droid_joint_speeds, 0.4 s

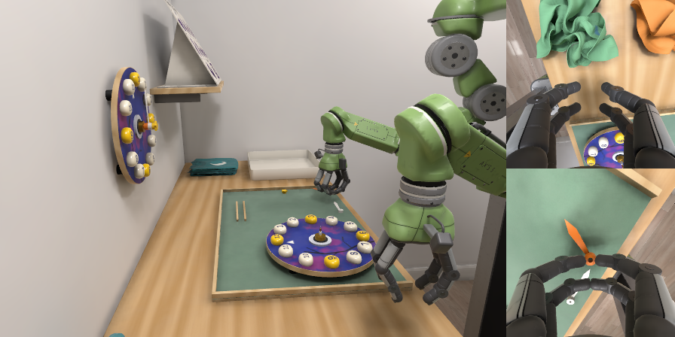R joints 19 -41 72 78 127 138 -99, 370 -300 32, 0 0 -100, -89 -46 0, 10, tips 18 -13 130, 18 13 130, -18 6 128, -18 -7 128. L joints 22 -27 86 57 111 158 -101, 431 339 123, 0 0 -100, 98 -18 0, 29, tips 19 23 147, 18 -23 146, -18 -23 146, -18 22 146. Torso joints 690. Base. Camera 697 784 463, -5 -96 -29, -100 6 -2

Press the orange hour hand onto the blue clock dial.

[-0.56, 0.15, -0.05, 0.02, -0.21, 0.25, 0.81, 1.00, 0.000, 0.000, 0.000, 0.000, 0.000, 0.000, 0.000, 0.000, 0.000, 0.000, 0.000, 0.000, 0.00, 0.00, 0.00, 0.00, 0.00, 0.00, 0.00, 0.77, 0.000, 0.000, 0.000, 0.000, 0.000, 0.000, 0.000, 0.000, 0.000, 0.000, 0.000, 0.000, 0.000, 0.000, 0.000, 0.000]
